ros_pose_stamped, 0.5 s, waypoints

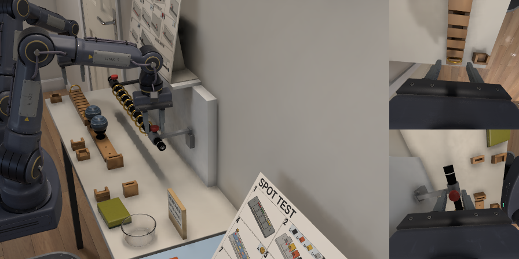R 464 -218 184, 2 0 -100, -99 14 -2, 35. L 354 511 81, 0 0 -100, -100 -2 0, 62. Base. Camera 32 -1609 954, 33 82 -47, 92 -38 -2
right_pose: {position: {x: 0.4643, y: -0.2181, z: 0.1842}, orientation: {x: -0.655, y: 0.755, z: -0.005, w: 0.007}}
right_gripper: {position: 0.0353}
left_pose: {position: {x: 0.3539, y: 0.5106, z: 0.0814}, orientation: {x: 0.713, y: -0.702, z: 0.001, w: 0.002}}
left_gripper: {position: 0.0618}
base: {forward: 0.0000, left: 0.0000, turn_left: 0.000}

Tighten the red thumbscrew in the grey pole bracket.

right_pose: {position: {x: 0.4639, y: -0.2189, z: 0.1840}, orientation: {x: -0.945, y: 0.326, z: -0.010, w: 0.002}}
right_gripper: {position: 0.0153}
left_pose: {position: {x: 0.3538, y: 0.5106, z: 0.0815}, orientation: {x: 0.713, y: -0.702, z: 0.001, w: 0.002}}
